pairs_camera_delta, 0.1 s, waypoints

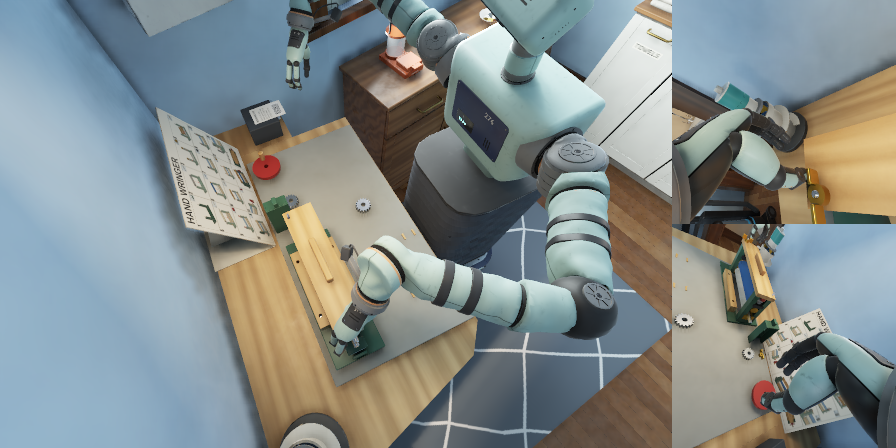R -89 -380 829, 6 45 89, -42 82 -39, 35, tips 13 15 104, 18 63 106, 3 63 105. L 24 210 623, 6 45 89, 57 -75 34, 38, tips 15 -15 105, 18 -66 105, 4 -66 105. Base. Camera 875, -6 -45 -89

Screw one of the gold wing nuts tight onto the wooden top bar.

R: position x=-1 y=+0 z=+1 rotation rx=-0.3 ry=-0.2 rz=-0.4 grip=+1 thumb thumb_x=+0 thumb_y=+0 thumb_z=+0 index index_x=+0 index_y=+0 index_z=+0 middle middle_x=+0 middle_y=+0 middle_z=+0 | L: position x=+20 y=+8 z=-6 rotation rx=-0.3 ry=-1.8 rz=-3.5 grip=+2 thumb thumb_x=+3 thumb_y=+3 thumb_z=+1 index index_x=+0 index_y=-1 index_z=+0 middle middle_x=+0 middle_y=+0 middle_z=+0 | base forward=+0 left=+0 turn_left=+0.0
